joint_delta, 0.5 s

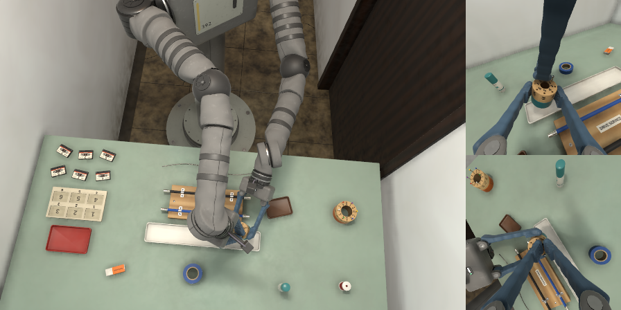R joints 104 -11 118 54 -66 -97 139, 722 -302 151, 18 28 -94, 52 -84 -16, 2. L joints 61 -11 -59 53 -148 43 -29, 713 -279 112, 54 -69 -48, -84 -46 -29, 48. Camera 833 -430 1299, -27 20 -94, 52 85 3

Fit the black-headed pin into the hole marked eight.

R494498500499502506498515 L500500500500501499499491
